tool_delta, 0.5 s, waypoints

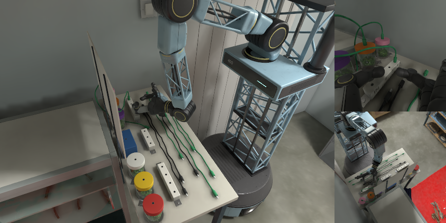R -138 755 917, -81 26 53, 55 0 84, 25, tips 0 -25 157, 30 125 156, 0 23 160, -30 124 157. Camera 1678, 1 67 74, 100 -1 0

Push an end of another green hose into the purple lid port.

R477421311470440512501t500500500i500499500m500500500r500500500
